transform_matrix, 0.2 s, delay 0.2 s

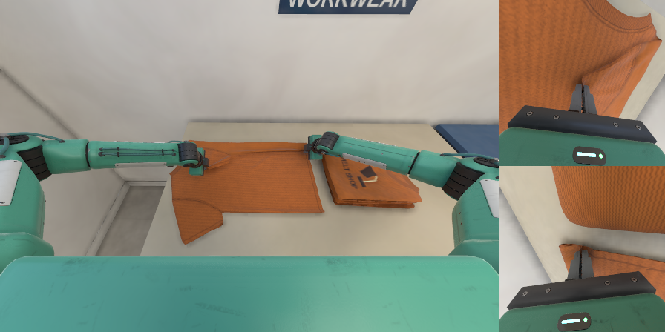R 711 -293 20, 56 9 -82, -82 0 -57, 2. L 599 214 28, 41 -1 -91, 91 -1 41, 3. Base. Head 0 53. Camera 130 0 656, 60 0 -80, 0 -100 0
right matrix: 0.045 -0.825 0.564 0.711 -0.996 0.005 0.087 -0.293 -0.074 -0.565 -0.821 0.020; gripper: 0.002
left matrix: 0.009 0.912 0.410 0.599 1.000 -0.006 -0.007 0.214 -0.004 0.410 -0.912 0.028; gripper: 0.003
base: 0.000 0.000 0.000
head: 0.000 0.919

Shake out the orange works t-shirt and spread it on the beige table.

right matrix: 0.046 -0.817 0.574 0.690 -0.996 0.005 0.087 -0.294 -0.074 -0.576 -0.814 0.018; gripper: 0.000
left matrix: 0.036 0.950 0.310 0.583 0.999 -0.035 -0.009 0.216 0.003 0.310 -0.951 0.027; gripper: 0.001
head: 0.000 0.918
